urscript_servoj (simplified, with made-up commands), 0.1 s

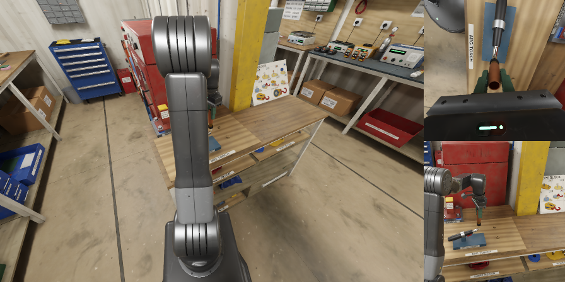R joints 6 32 74 0 74 51, 567 -122 1078, -1 0 -100, 85 53 0, 25. Torso joints 477. Camera -86 -15 1524, 72 -12 -69, -17 -99 0
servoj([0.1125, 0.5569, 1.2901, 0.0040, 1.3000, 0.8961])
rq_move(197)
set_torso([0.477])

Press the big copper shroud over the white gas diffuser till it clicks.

servoj([0.1136, 0.5579, 1.2948, 0.0056, 1.2951, 1.0461])
rq_move(255)
